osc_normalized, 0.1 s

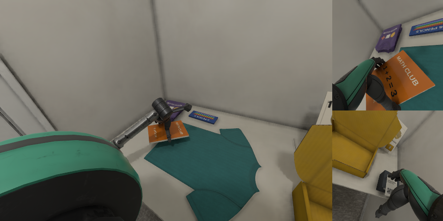R 314 -444 167, 1 -1 -100, 100 0 1, 96, tips 15 -12 123, 21 106 124, 4 106 125, -13 107 122, -28 104 102. L 415 457 78, -1 0 -100, -52 -86 1, 96, tips 15 23 117, 21 -118 117, 4 -119 116, -13 -117 115, -29 -111 97. Base. Head 49 26. Camera 128 69 495, 52 68 -52, 74 -66 -11

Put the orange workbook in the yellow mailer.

[0.000, 0.000, 0.000, 0.000, 0.000, 0.000, -1.00, 0.000, 0.000, 0.000, 0.000, 0.000, 0.000, 0.000, 0.000, 0.000, 0.000, 0.000, 0.000, 0.000, 0.000, 0.000, 0.020, -0.084, 0.006, -0.004, -0.003, -0.102, -1.00, 0.000, 0.000, 0.000, 0.000, 0.000, 0.000, 0.000, 0.000, 0.000, 0.000, 0.000, 0.000, 0.000, 0.000, 0.000, 0.000, 0.000, 0.000, 0.000, 0.000]
